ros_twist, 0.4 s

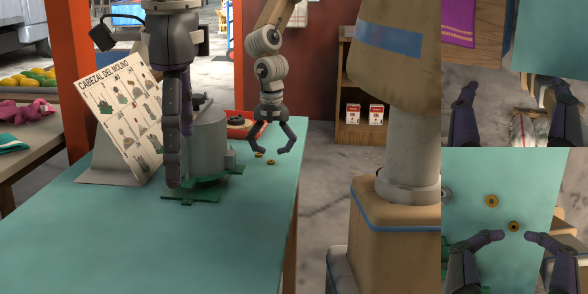R 238 -384 29, -1 0 -100, -98 19 1, 30, tips 0 -24 131, 0 23 131. L 392 338 329, 0 0 -100, 0 -100 0, 126, tips 0 75 146, 0 -74 147. Base. Camera 327 846 522, 4 -93 -36, -100 -3 -3

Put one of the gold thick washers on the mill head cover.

right_twist: {linear: {x: 0.003, y: 0.001, z: -0.001}, angular: {x: 0.00, y: 0.00, z: 0.00}}
right_gripper: {position: 0.030}
right_thumb: {thumb_x: 0.000, thumb_y: 0.000, thumb_z: 0.000}
right_index: {index_x: 0.000, index_y: 0.000, index_z: 0.000}
left_twist: {linear: {x: 0.000, y: 0.000, z: 0.000}, angular: {x: 0.00, y: 0.00, z: 0.00}}
left_gripper: {position: 0.126}
left_thumb: {thumb_x: 0.000, thumb_y: 0.000, thumb_z: 0.000}
left_index: {index_x: 0.000, index_y: 0.000, index_z: 0.000}
cmd_vel: {linear: {x: 0.000, y: 0.000}, angular: {z: 0.000}}
